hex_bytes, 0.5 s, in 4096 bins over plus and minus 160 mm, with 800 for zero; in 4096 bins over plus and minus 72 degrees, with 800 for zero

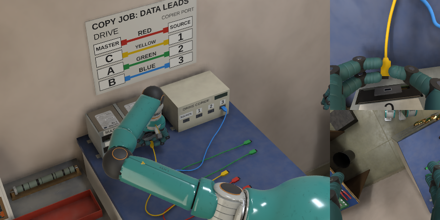R 517 966 1210, 0 100 0, -100 0 -4, 126, tips 0 -75 146, 12 74 147, -12 74 147. L -92 1253 1358, -7 99 10, -96 -4 -28, 8, tips 0 14 130, 12 -11 131, -12 -12 131. Base. Camera 1290, -2 63 78, 100 4 0

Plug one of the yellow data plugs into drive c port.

8008008008008008000008008008008008008008008008008875B47C481588D779FFF800800800800800800800800800800800800
